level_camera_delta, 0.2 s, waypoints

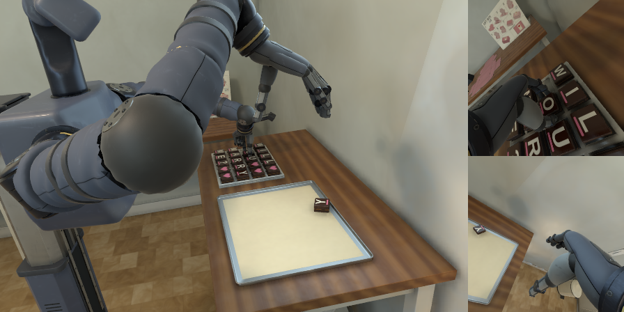R 82 194 606, 0 100 0, 100 0 5, 96, tips 15 -12 123, 21 106 124, 4 106 125, -13 107 122, -28 104 102. L 2 572 1302, 0 100 0, 16 0 -99, 44, tips 16 -17 124, 24 -76 126, 7 -76 125, -10 -41 61, -22 -40 55. Camera 601, -4 41 91, 99 10 0

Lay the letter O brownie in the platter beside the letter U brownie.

R500500500 L500489500500500500501t500500500i500498500m500501500r500501500l500500500
